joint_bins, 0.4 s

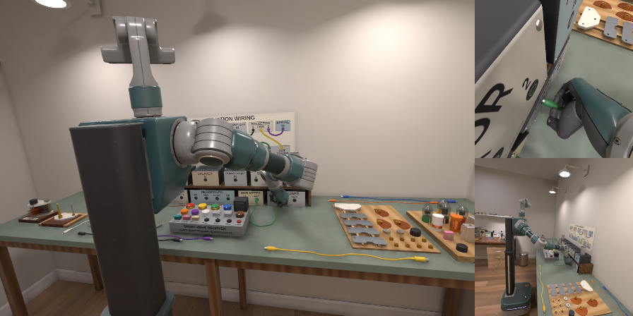R joints 54 44 -71 73 43 -67 135, 651 -288 26, 39 38 -84, 6 -92 -39, 1, tips 18 36 105, 18 58 108, 6 46 62, -10 44 56, -22 42 50. Torso joints 773. Base. Camera -474 -349 529, 95 22 -21, 21 -98 -6

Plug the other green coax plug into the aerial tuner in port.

129 127 128 126 128 127 127 0 128 128 128 128 128 128 128 128 128 128 128 128 128 128 128 128 128 128 128
